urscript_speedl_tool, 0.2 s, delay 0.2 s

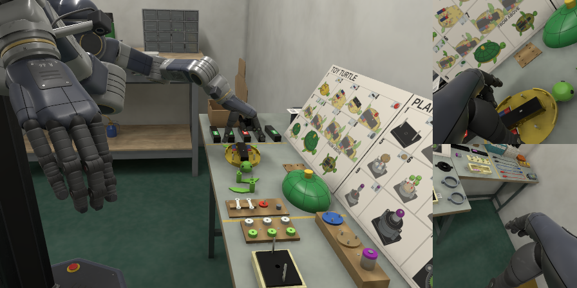R -158 191 351, 0 100 0, 70 0 -71, 96, tips 15 -12 123, 21 106 124, 4 106 125, -13 107 122, -28 104 102. L 95 369 936, 6 100 0, -100 6 -4, 71, tips 15 12 123, 16 -105 124, 6 -43 75, -10 -40 66, -22 -39 60. Camera 436, 1 38 92, 100 -3 0

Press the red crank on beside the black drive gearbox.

speedl(in_tool([0.000, 0.000, 0.000, 0.00, 0.00, 0.00]), a=5) # right
rq_move(0) # right
set_thumb([0.000, 0.000, 0.000]) # right
set_index([0.000, 0.000, 0.000]) # right
set_middle([0.000, 0.000, 0.000]) # right
set_ring([0.000, 0.000, 0.000]) # right
set_little([0.000, 0.000, 0.000]) # right
speedl(in_tool([0.161, -0.023, -0.028, -0.02, 0.04, 0.62]), a=5) # left
rq_move(132) # left
set_thumb([-0.002, -0.029, -0.009]) # left
set_index([0.000, 0.042, -0.042]) # left
set_middle([0.000, 0.000, 0.000]) # left
set_ring([0.000, 0.000, 0.000]) # left
set_little([0.000, 0.000, 0.000]) # left
